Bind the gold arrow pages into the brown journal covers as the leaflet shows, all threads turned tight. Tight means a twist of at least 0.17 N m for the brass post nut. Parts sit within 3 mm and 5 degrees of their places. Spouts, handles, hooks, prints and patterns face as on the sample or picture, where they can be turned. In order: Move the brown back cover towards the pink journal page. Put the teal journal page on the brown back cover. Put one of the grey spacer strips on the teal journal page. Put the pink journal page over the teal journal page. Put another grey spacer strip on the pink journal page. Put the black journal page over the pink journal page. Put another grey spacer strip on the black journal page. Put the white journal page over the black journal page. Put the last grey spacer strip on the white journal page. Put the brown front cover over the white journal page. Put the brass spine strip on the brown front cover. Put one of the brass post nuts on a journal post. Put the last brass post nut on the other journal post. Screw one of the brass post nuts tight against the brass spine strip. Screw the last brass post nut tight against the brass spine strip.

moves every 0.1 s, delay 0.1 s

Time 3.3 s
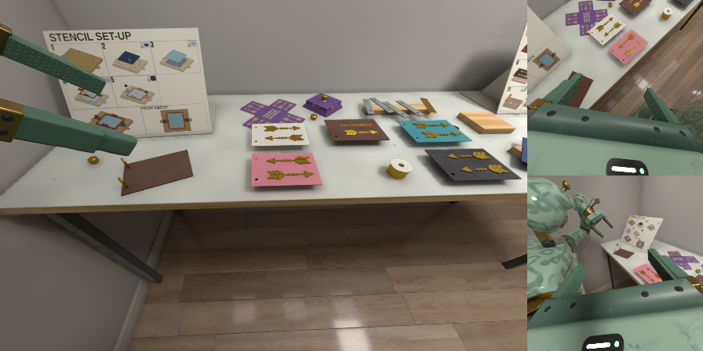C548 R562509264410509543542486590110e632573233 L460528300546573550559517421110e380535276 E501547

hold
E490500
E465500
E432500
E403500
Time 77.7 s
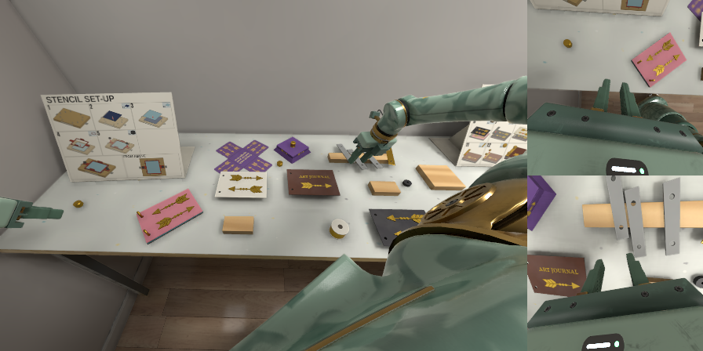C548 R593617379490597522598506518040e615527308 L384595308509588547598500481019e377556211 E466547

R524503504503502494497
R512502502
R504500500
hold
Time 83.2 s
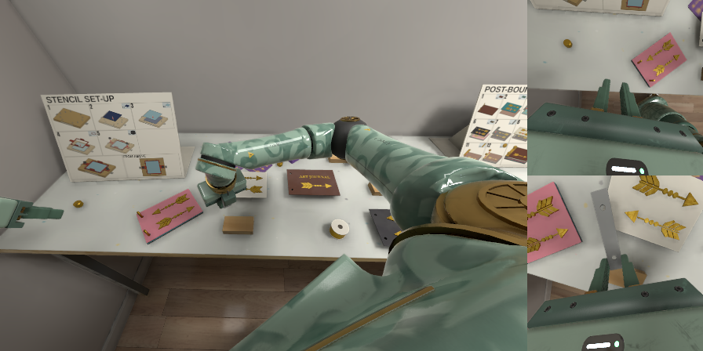C548 R469618330489597521587499549022e541561337 L384595308509588547598500481019e377556211 E466547

R449499479500496501500e446480492
R449500479500496501500e447484486
R449499479500496501500
R450499478500496501500
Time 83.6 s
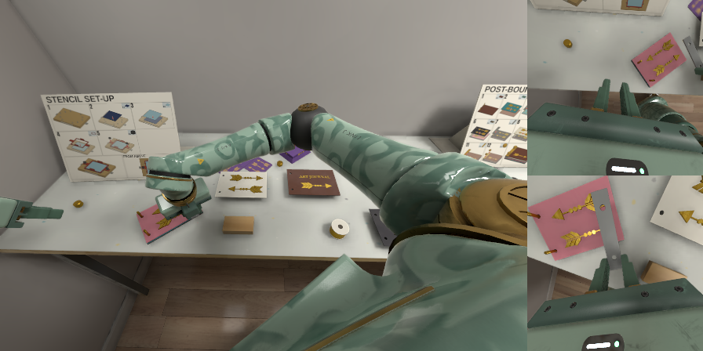C548 R447618322488597521584499554022e518555332 L384595308509588547598500481019e377556211 E466547

R453500480500497501500
R458501483500497501500
R472506487
R486510492
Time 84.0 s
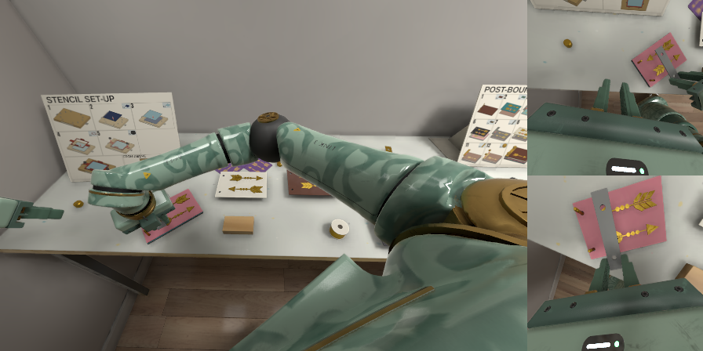C548 R428619315487597521582499558022e503555321 L384595308509588547598500481019e377556211 E466547

R495507497
R499502500
hold
hold
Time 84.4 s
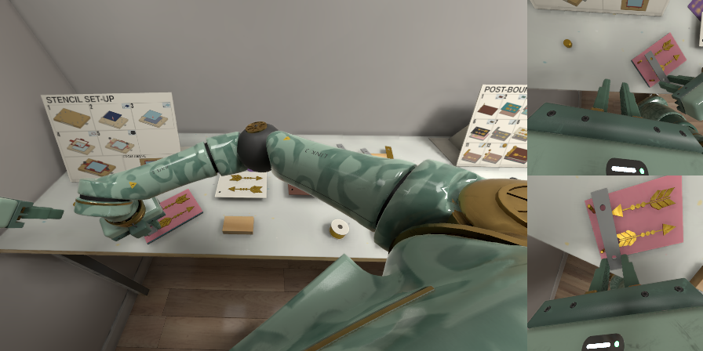C548 R425621314486597520582499558022e502557320 L384595308509588547598500481019e377556211 E466547

hold
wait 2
R501500499500499500500
hold
R501499500
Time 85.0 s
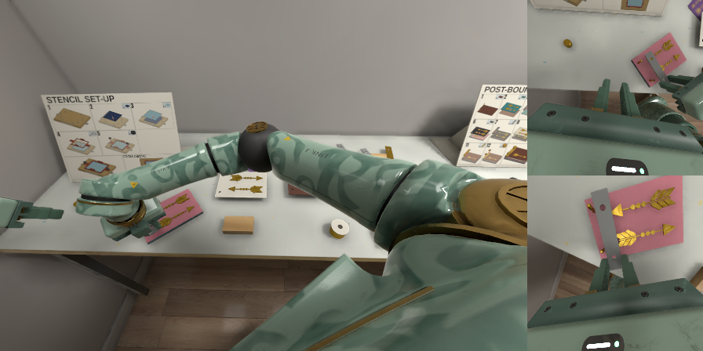C548 R426621313486597520581499559022e502557320 L384595308509588547598500481019e377556211 E466547

R501499500
hold
R500500500
R494500499499500500500
R488501498499500499500
R486502498
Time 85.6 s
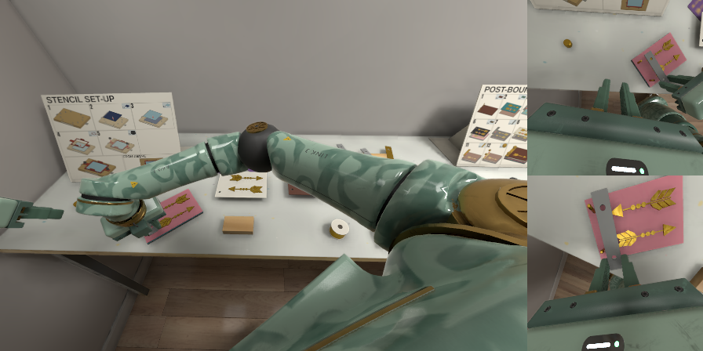C548 R424621313486597519581500559022e500557318 L384595308509588547598500481019e377556211 E466547

R487503499499499500500
R492504499
R497504500500500500500
R500504500
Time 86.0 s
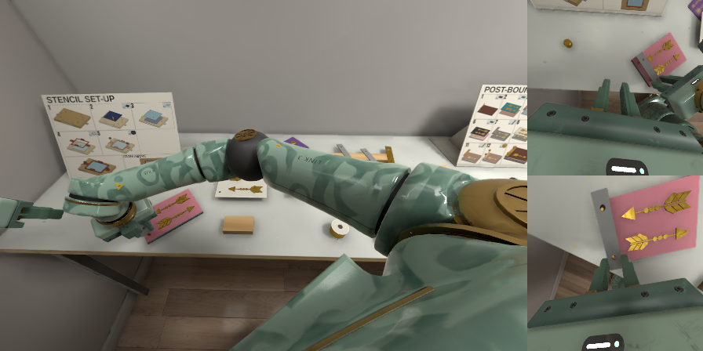C548 R419623313487598518581500559022e496558315 L384595308509588547598500481019e377556211 E466547

R500504500
R501503500
hold
hold
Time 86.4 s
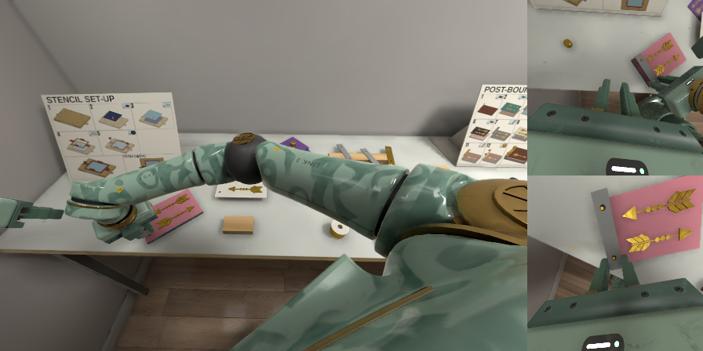C548 R419625313487597518581499559022e497559314 L384595308509588547598500481019e377556211 E466547

R500505499
R500510499
R500512499
R501511500500500500510
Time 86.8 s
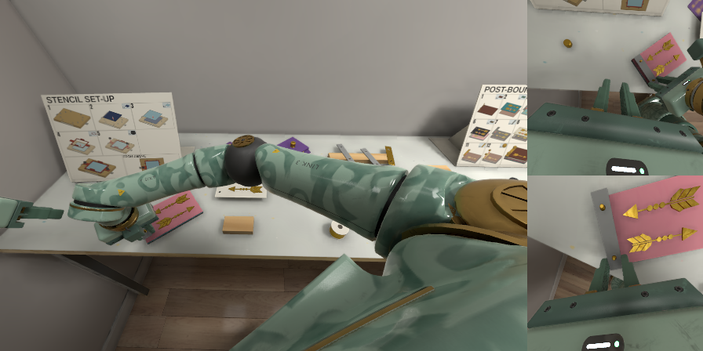C548 R419628313487598518581499559022e496561313 L384595308509588547598500481019e377556211 E466547

R501506500500500500508
R500502500
hold
hold
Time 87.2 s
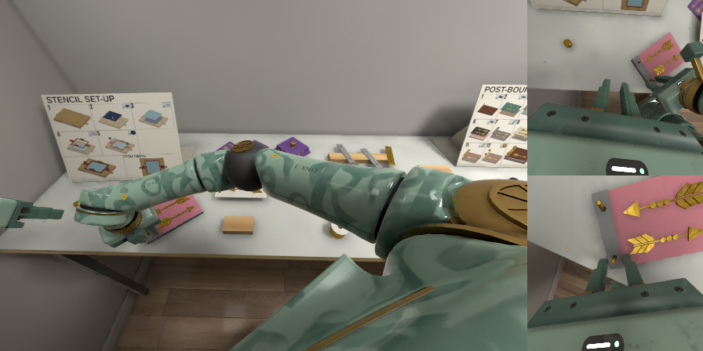C548 R419630313488598518581499559030e496562313 L384595308509588547598500481019e377556211 E466547

hold
R501489499
R502479499
R509474500499499502500
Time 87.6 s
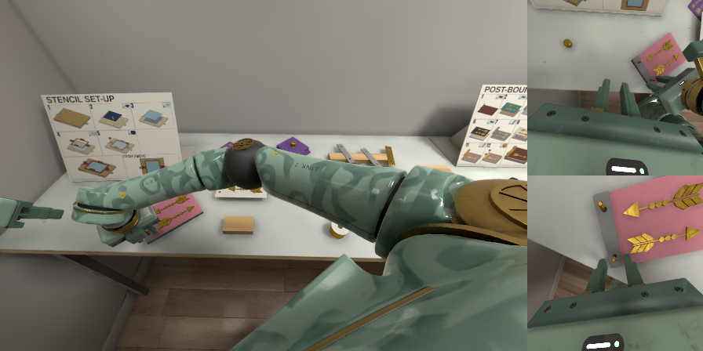C548 R420626313487597518581499559030e496559314 L384595308509588547598500481019e377556211 E466547

R519475500498497503500
R534482500497495504500
R547490500496493506500
R553493500495492507500
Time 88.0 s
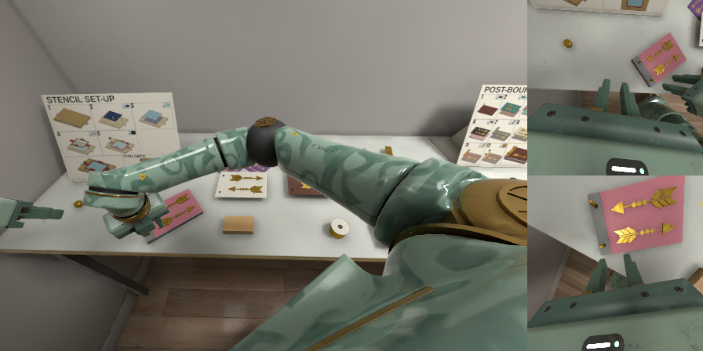C548 R432618313479597514576507565030e512557328 L384595308509588547598500481019e377556211 E466547

R555494499494492507500e563510529
R554495498494492506500
R553495498494491507500
R553494499494491507500
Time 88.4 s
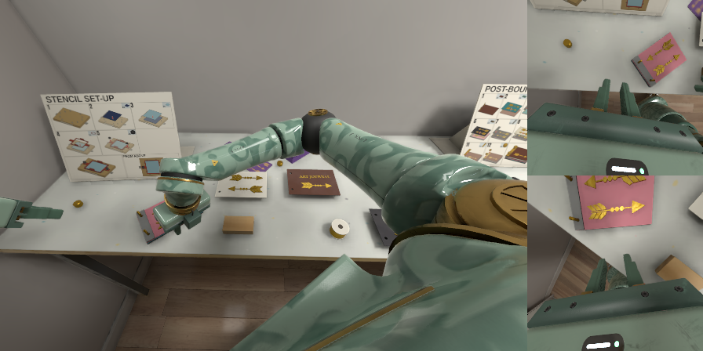C548 R455615312468595504566520572030e539560337 L384594308509588547598500481019e377556211 E466547

R554494499495492507503
R554495498495494507500
R554495498494495506505
R554495499494496506500
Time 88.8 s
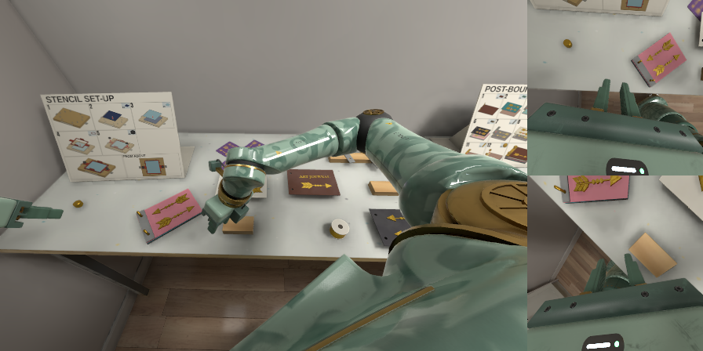C548 R478613311458590494556532576038e569560336 L384594308509588547598500481019e377556211 E466547

R553496499494498507507
R553497499493501506500
R553497499493502506508
R553497499493503506500
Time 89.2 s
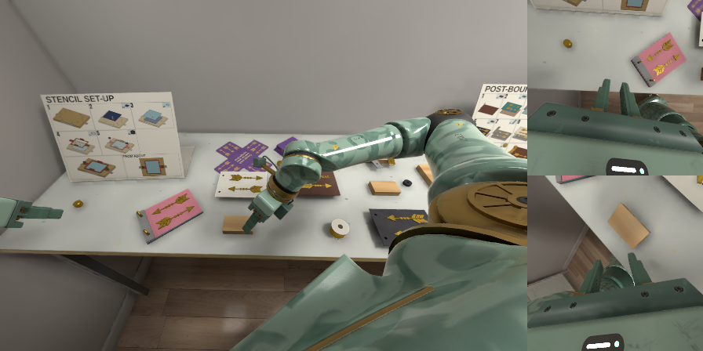C548 R501611311449585486552543573053e599552324 L384594308509588547598500481019e377556211 E466547

R553497500493504506508
R553497500492504505500
R553497500492504505508
R552497500493504506500e528465453
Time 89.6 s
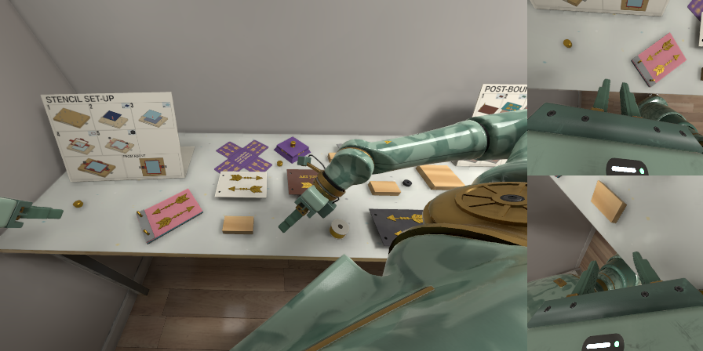C548 R524610311441579481552555565069e619536304 L384594308509588547598500481019e377556211 E466547

R552497500493504506508e522473454
R552497501493504506500e517480457
R552497501493504506506e513486460
R552496501493505507500e510492462
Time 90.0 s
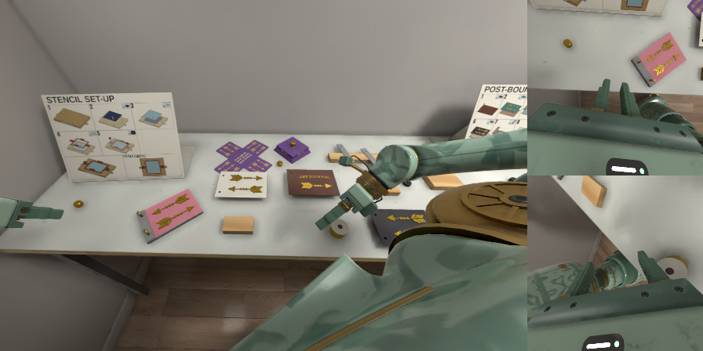C548 R546609311433571479551565556083e626527285 L384595308509588547598500481019e377556211 E466547

R552497500493506507504e507495468
R552499501494507507500e505498474
R552500502494508507500e504500479
R552501502494510507500e503503483
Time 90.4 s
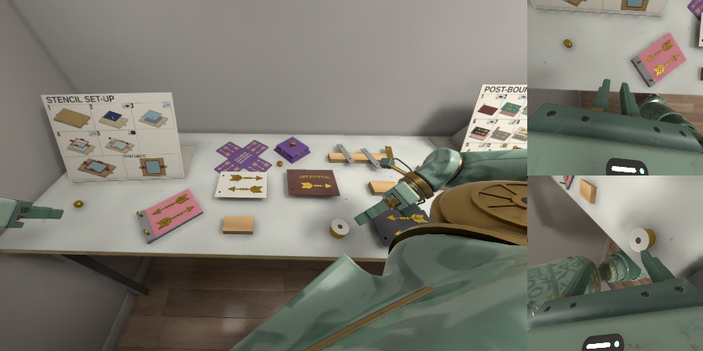C548 R569608312424562481549575545087e629525273 L384595308509588547598500481019e377556211 E466547

R552502503494512507500e502505487
R551503504494514507500e502508491
R552504505494516507503e502511494
R552505504494516507500e502514498
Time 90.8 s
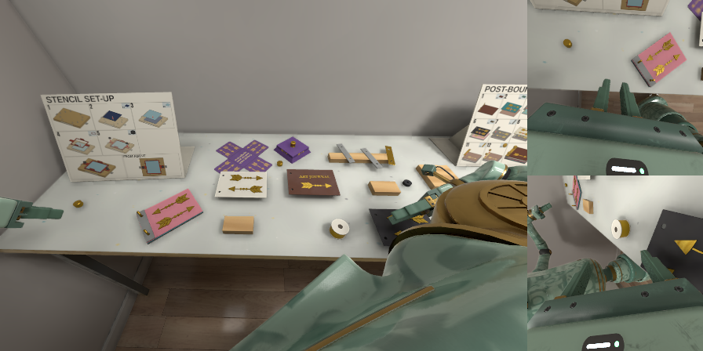C548 R592609313415552494548583528087e630529268 L384595308509588547598500481019e377556211 E466547

R552505504495516507500e502518502
R552505505495516507500e501521505
R552505506495516507500
R550504506495515506500e500532507
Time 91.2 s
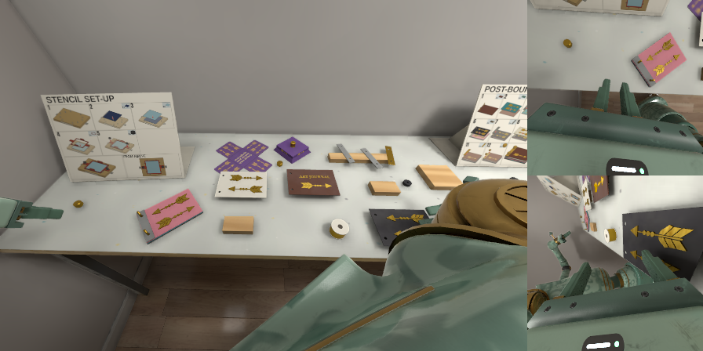C548 R615611314410542512543590511090e630537270 L384595308509588547598500481019e377556211 E466547

R546503506495513505500e498538501
R535502505496510504500e497537500 Le500499499
R523502504497507503500e495530500
R511502502
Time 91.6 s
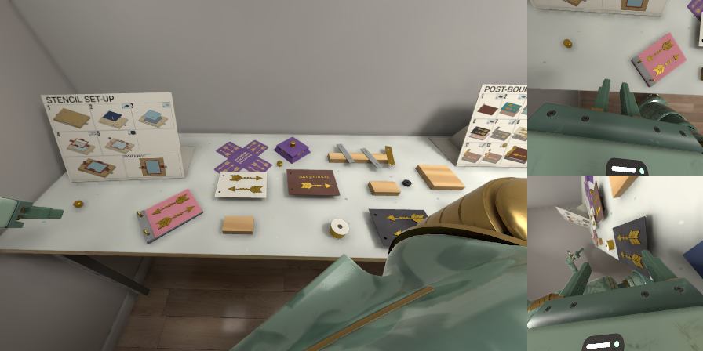C548 R630613315410536525537593499090e629552270 L384595308509588547598500481019e377556211 E466547

R503501501499501500500
hold
R500499500500500500500
hold
hold
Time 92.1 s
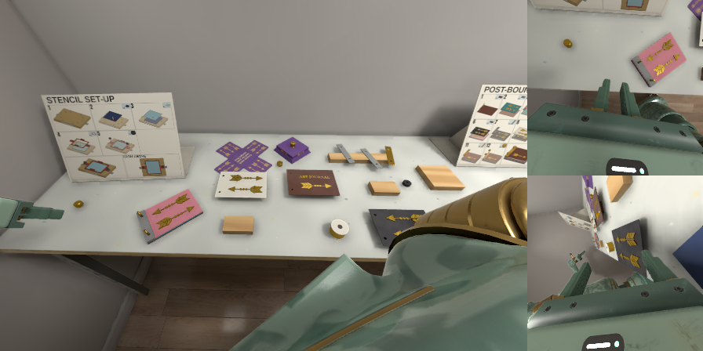C548 R631613316410536525537593498090e629554270 L384595308509588547598500481019e377556211 E466547

hold
R496505500500500498500
R493511500500500495500e502501488
R490514499500500494500e501503481
R489514500500500493500e500503479
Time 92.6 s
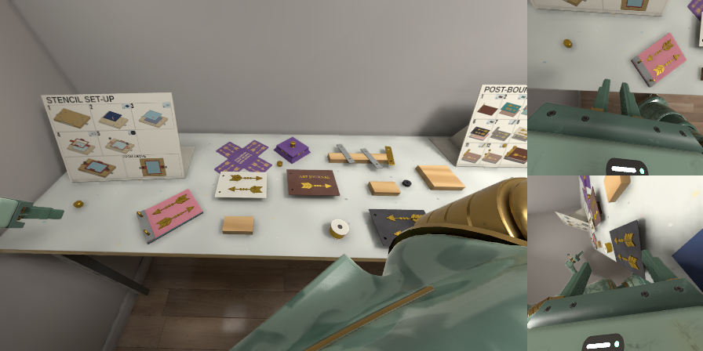C548 R629616316412540525541591498090e629554266 L384595308509588547598500481019e377556211 E466547

R487511500500500495500e500504482
R486507501500500497500e499503484
R486504500e500499489
R488501500e500500491
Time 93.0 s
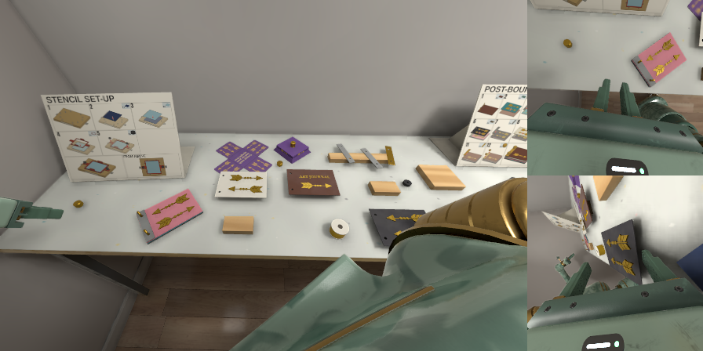C548 R623620316415546525547588498090e629555259 L384595308509588547598500481019e377556211 E466547

R493501499e500501495
Re500499499
hold
hold
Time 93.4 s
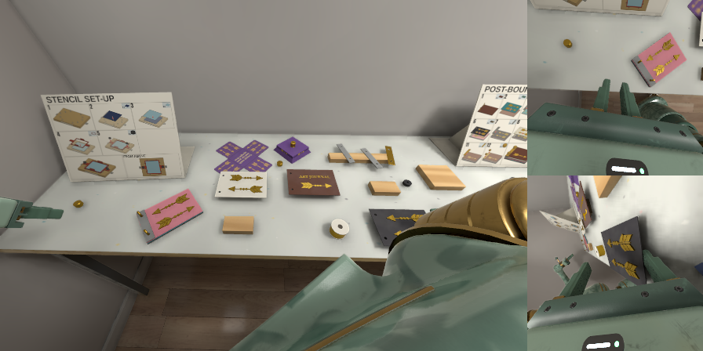C548 R621621316415546525547588498090e629555258 L384595309509588547598500481019e377556211 E466547

hold
R500499500500500500460
R500499500500500500460
R500500500500500500460
